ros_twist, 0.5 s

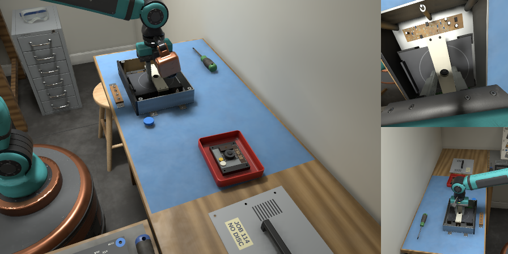R 584 -127 51, 0 0 -100, 99 -16 0, 35. Camera 195 -957 633, 40 62 -67, 85 -52 3

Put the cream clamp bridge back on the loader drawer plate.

twist: {linear: {x: 0.000, y: 0.000, z: 0.008}, angular: {x: 0.00, y: 0.00, z: 0.00}}
gripper: {position: 0.049}
